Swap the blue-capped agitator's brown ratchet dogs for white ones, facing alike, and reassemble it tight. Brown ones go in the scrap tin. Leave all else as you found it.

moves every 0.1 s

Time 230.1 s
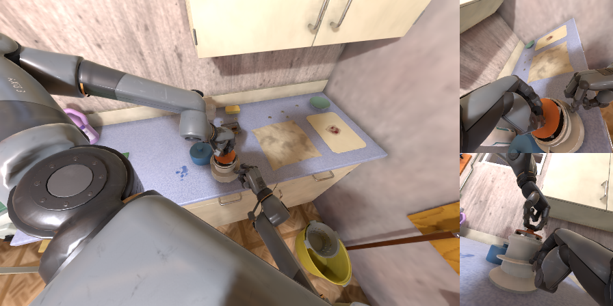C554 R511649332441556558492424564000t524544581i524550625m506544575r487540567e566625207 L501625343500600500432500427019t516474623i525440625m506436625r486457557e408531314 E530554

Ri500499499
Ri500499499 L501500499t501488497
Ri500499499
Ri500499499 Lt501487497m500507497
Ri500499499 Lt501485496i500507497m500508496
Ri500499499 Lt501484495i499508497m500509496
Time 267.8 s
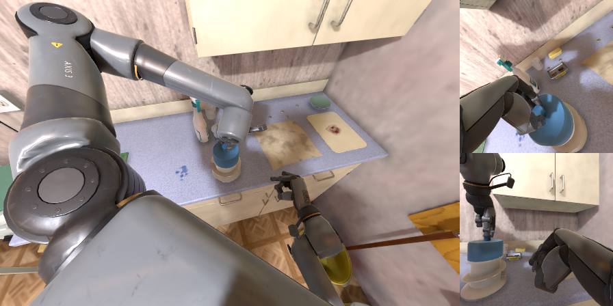C554 R544632314444557561529445578000t524544581i524547624m506544575r487540567e578615178 L501616344500600500538500407020t517474623i525438625m506437624r487458557e431530331 E530554

hold
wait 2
L500500500500501500500t501487497i499507498m500506498
Lt500499500i500500501m500501500
L500500500500502500500t500501500i500499500m500499500
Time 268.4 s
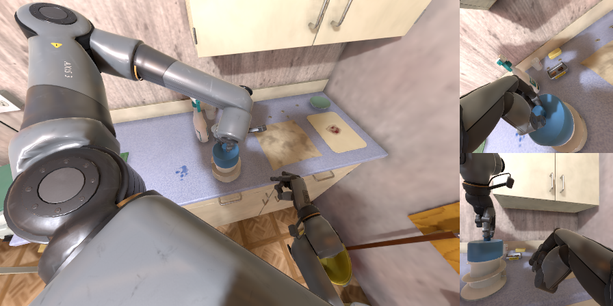C554 R544632314444557561529445578000t524544581i524547624m506544575r487540567e578616179 L501616344500600501537501407021t517475623i525437625m506437624r487458557e431530331 E530554

Lt500501500i500499500m500498500
Lt500501499i500498499m500498499
L501498500500501500500t500502500i500497500m500497500
L501489500t500508500i501489499m500491500r500501504
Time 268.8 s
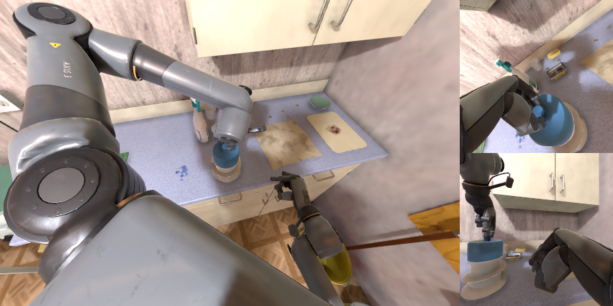C554 R544632314444557561529445578000t524544581i524547624m506544575r487540567e578616179 L501616344500600501535501406026t517477623i525435625m506434624r487458557e430530331 E530554

L500478500t500512500i501485500m500486501r500502506
L498472498500499500500t500510500i501486500m500487500r500502508
L497470494t500505500i501492500m500492500
L493471485499499500500r500500504
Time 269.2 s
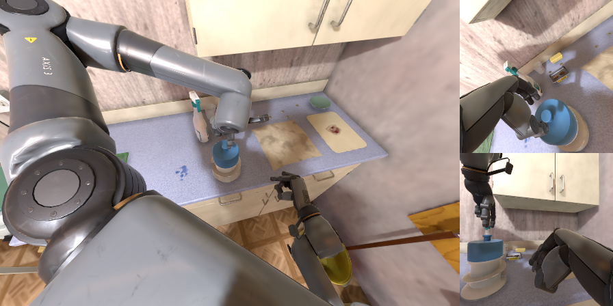C554 R544632314444557561529445578000t524544581i524547624m506544575r487540567e578615179 L500607344500600501536501407050t517487623i527420625m506421624r487460564e426526327 E530554

L488473477
L487479476500499500500
L490485481500498500500
L495493490
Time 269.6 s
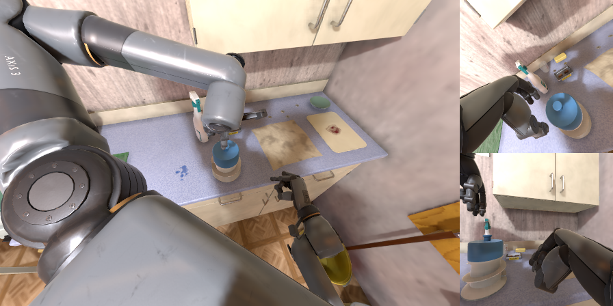C554 R544632314444557561529445578000t524544581i524547624m506544575r487540567e578616179 L495596334500600501538500407052t517488623i527419625m506419624r487460566e420523322 E530554

L499498498
hold
hold
hold
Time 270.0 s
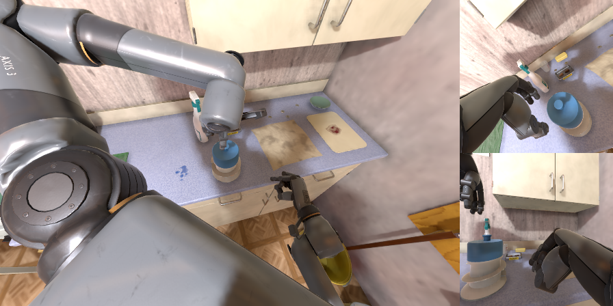C554 R544632314444557561529445578000t524544581i524547624m506544575r487540567e578615178 L495595333500600500538500407052t517488623i527419625m506419624r487460566e419523321 E530554

hold
hold
hold
hold
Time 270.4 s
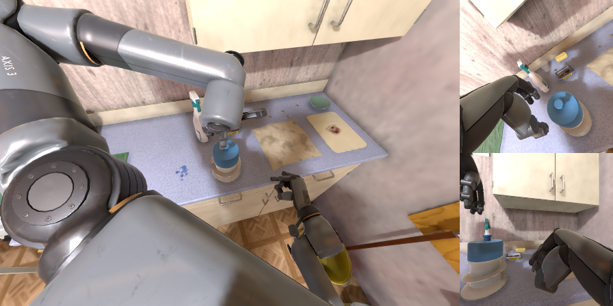C554 R544632314444557561529445578000t524544581i524547624m506544575r487540567e578615179 L495595333500600500538500407052t517488623i527419625m506419624r487460566e420523322 E530554

hold
hold
hold
hold
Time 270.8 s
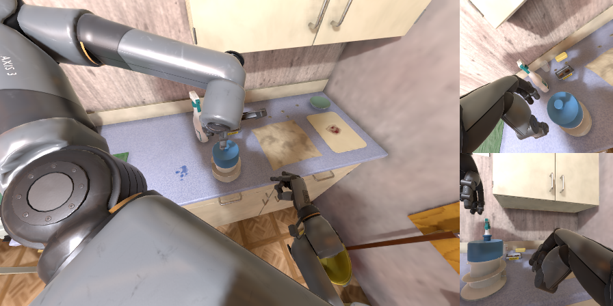C554 R544632314444557561529445578000t524544581i524547624m506544575r487540567e578616179 L495595333500600500538500407052t517488623i527419625m506419624r487460566e420523322 E530554

done
